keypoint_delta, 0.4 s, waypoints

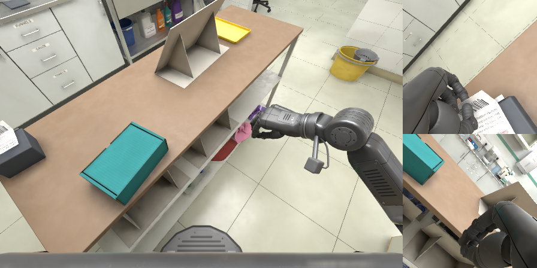R 166 459 319, -19 94 28, -81 -31 50, 0, tips 15 42 124, 23 51 125, 6 50 125, -10 41 60, -22 41 55. L -685 520 365, 24 94 -25, 65 -34 -68, 0, tips 19 -46 101, 19 -59 105, 7 -43 64, -10 -40 58, -21 -40 53. Base. Head 0 55. Camera 1453, 0 82 57, 100 0 0

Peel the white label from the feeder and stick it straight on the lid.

R500500499500499501500499501t500503499i500498500m501498499r500500499l501499499 L525469471486508515485504516t501488495i502515493m500499499r499498498l500498498 B500500500 E496498
